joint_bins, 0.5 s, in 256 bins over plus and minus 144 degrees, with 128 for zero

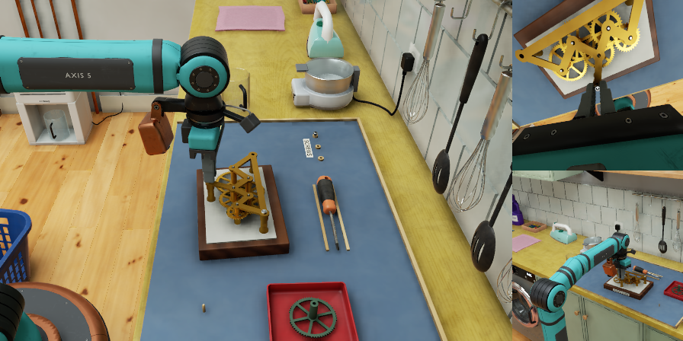R joints -4 -6 99 0 87 -168, 595 42 112, 0 0 -100, -13 -99 0, 9. Camera 654 -714 694, 3 79 -61, 100 -4 1

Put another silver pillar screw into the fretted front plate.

128 128 128 128 128 128 15
